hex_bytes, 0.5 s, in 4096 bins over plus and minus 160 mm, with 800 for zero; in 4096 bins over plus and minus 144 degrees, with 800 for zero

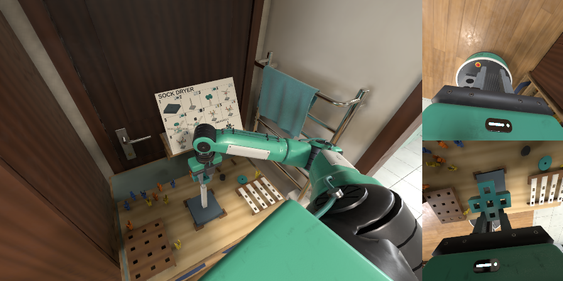R -22 582 434, -1 100 1, 89 0 46, 27. L -290 953 -367, 0 100 0, -63 0 77, 30. Base. Head -38 42. Camera 1658, 0 66 75, 100 0 0

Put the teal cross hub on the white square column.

7A28098A27FF803800DA4800800800800800800BA3800800800800800
